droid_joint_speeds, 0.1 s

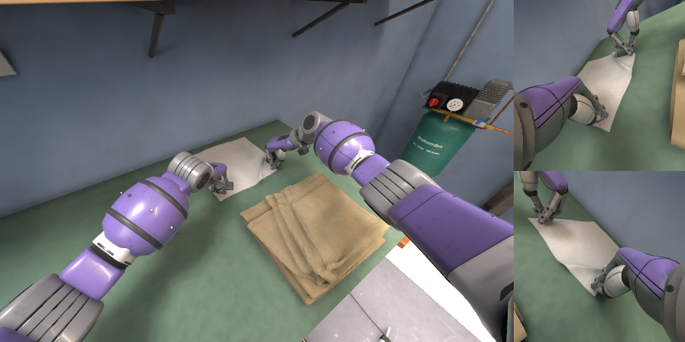R joints 84 29 -38 42 76 -58 -50, 685 -257 19, 6 5 -100, 75 65 8, 0, tips 14 47 122, 23 46 124, 4 46 125, -13 47 122. L joints 76 8 -54 74 25 -62 26, 622 -56 19, 8 -3 -100, -90 43 -8, 0, tips 14 -48 123, 24 -46 124, 4 -47 125, -13 -47 122. Torso joints 409. Base. Head -18 42. Camera 173 -26 496, 71 -23 -67, -31 -95 0

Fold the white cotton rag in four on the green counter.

[0.00, 0.04, 0.00, 0.10, -0.02, -0.04, 0.08, 1.00, -0.003, -0.061, 0.039, 0.005, 0.033, 0.010, 0.000, 0.027, 0.012, 0.000, 0.021, 0.000, 0.01, 0.01, 0.01, 0.04, 0.01, -0.04, 0.00, 1.00, -0.009, 0.073, 0.034, 0.000, -0.036, 0.015, -0.007, -0.030, 0.012, 0.000, -0.021, 0.000, 0.000, 0.000, 0.000, 0.00, 0.00, 0.00]
